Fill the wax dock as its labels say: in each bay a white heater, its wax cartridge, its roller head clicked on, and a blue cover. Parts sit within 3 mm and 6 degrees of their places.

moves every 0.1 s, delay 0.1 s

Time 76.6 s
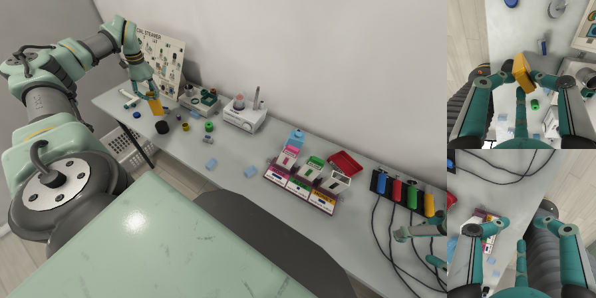C553 R606599260500600500431500427047t500468647i527516646m472516646e638546197 L429604399500600501499499600025t500524646i515490645m484490644e398548335

L557470468500506500500
L558473468501506500500
L559473467500506499500
L559473466500506499500i494512495m507513495
L560473466500506499500e520489515
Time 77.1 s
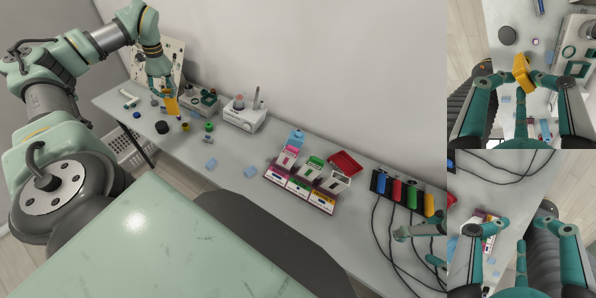C553 R606599260500600500431500427047t500468647i527516646m472516646e638546197 L453593385500600502508498600025t500525646i515490645m484490645e401546337

L559474466500506500500
L559474467500506500500
L559474467500506500500i495512495m506513495
L559475467501507500500
L559476467501507499500
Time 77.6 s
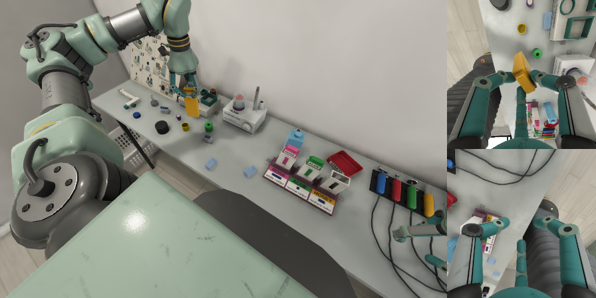C553 R606599260500600500431500427047t500468647i527516646m472516646e638546197 L476584373500600502516498599025t500525646i515491645m484491645e413541345

L560477466501506499500t500484494i487508493m514508492
L560478466500506499500
L561481466500506500500
L561483466500506500500i489510493m509509494
L561485466500506500500
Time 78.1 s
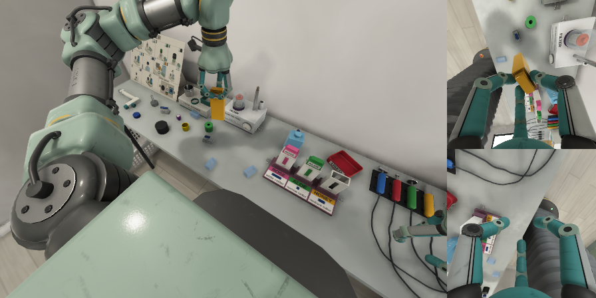C553 R606599260500600500431500427047t500468647i527516646m472516646e638546197 L501576359500600503525497597022t500524646i513489644m487489644e433536353

L561487465500506499500t500485493i491511493m508511494
R499499499 L561489465501506499500
L561491465501506499500
L561493465501507499500i492511493m507511494
L561495466500507499500
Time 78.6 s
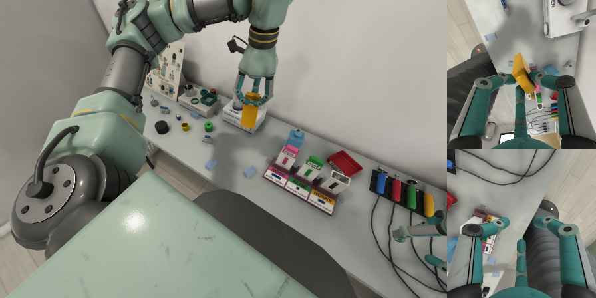C553 R606599260500600500431500427047t500468647i527516646m472516646e637546197 L530572343501600504535496594022t500524646i512489644m487490644e460532356

L561497466500506499500i493512494
L561498466500506499500
L561498465501506499500
L561498465501506500500
L561498465501506499500i494512494m506511495
